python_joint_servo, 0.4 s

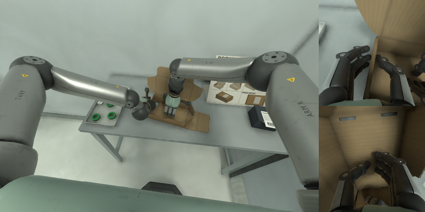R joints 95 5 -115 73 -65 15 -8, 569 -8 21, -4 5 -100, -98 20 5, 9, tips 0 -12 144, 23 13 147, 0 15 148, -23 12 146. L joints 90 33 -121 114 -37 -60 -121, 610 116 48, 78 -5 -62, -6 -100 0, 6, tips 0 16 146, 23 -14 146, 0 -8 146, -23 -13 146. Torso joints 699. Base. Camera 129 9 620, 62 7 -78, 12 -99 0
right.servo_j([1.658, 0.096, -2.015, 1.281, -1.137, 0.257, -0.148])
right.gripper.move(0.009)
right.move_thumb(0.000, -0.012, 0.144)
right.move_index(0.023, 0.013, 0.147)
right.move_middle(0.000, 0.015, 0.148)
right.move_ring(-0.023, 0.012, 0.146)
left.servo_j([1.579, 0.572, -2.110, 1.985, -0.641, -1.046, -2.120])
left.gripper.move(0.006)
left.move_thumb(0.000, 0.016, 0.146)
left.move_index(0.023, -0.014, 0.146)
left.move_middle(0.000, -0.008, 0.146)
left.move_ring(-0.023, -0.013, 0.146)
torso.move(0.699)
base.move(0.000, 0.000, 0.000)

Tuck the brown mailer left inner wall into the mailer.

right.servo_j([1.636, 0.106, -2.022, 1.287, -1.111, 0.234, -0.149])
right.gripper.move(0.010)
right.move_thumb(0.000, -0.015, 0.145)
right.move_index(0.023, 0.026, 0.151)
right.move_middle(0.000, 0.013, 0.148)
right.move_ring(-0.023, 0.012, 0.147)
left.servo_j([1.624, 0.615, -2.169, 2.004, -0.552, -1.000, -2.199])
left.gripper.move(0.008)
left.move_thumb(0.000, 0.013, 0.141)
left.move_middle(0.000, -0.011, 0.146)
left.move_ring(-0.023, -0.011, 0.146)
base.move(0.000, 0.000, 0.001)
